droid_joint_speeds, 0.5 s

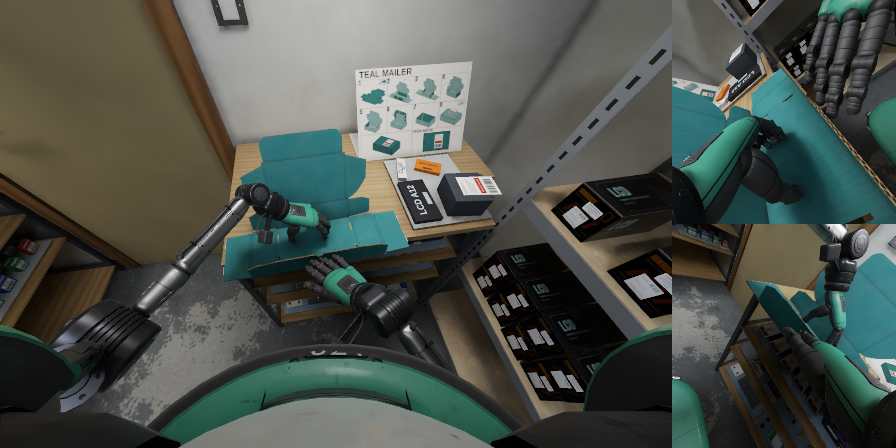R joints -24 14 -33 127 2 -57 -5, 266 1 849, 5 6 -100, 77 63 8, 29, tips 55 104 75, 27 143 97, 6 152 103, -15 142 101, -40 124 83. L joints 23 24 -33 86 61 -69 -55, 446 78 837, 1 0 -100, -20 98 -1, 73, tips 15 -3 124, 21 -90 125, 4 -91 125, -13 -91 122, -27 -93 108. Torso joints 362. Base. Head 0 53. Camera 83 -1 1410, 59 0 -81, 0 -100 0

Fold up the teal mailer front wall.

[0.26, -0.25, -0.20, -0.30, -0.46, -0.27, 0.57, 0.69, 0.000, 0.000, 0.000, 0.000, 0.000, 0.000, -0.002, 0.002, -0.004, -0.001, -0.001, 0.000, 0.000, -0.002, 0.005, 0.00, 0.00, 0.00, 0.00, 0.00, 0.00, 0.00, 0.26, 0.000, 0.000, 0.000, 0.000, 0.000, 0.000, 0.000, 0.000, 0.000, 0.000, 0.000, 0.000, 0.000, 0.000, 0.000, -0.001, 0.000, 0.000, 0.000, 0.00, 0.00]
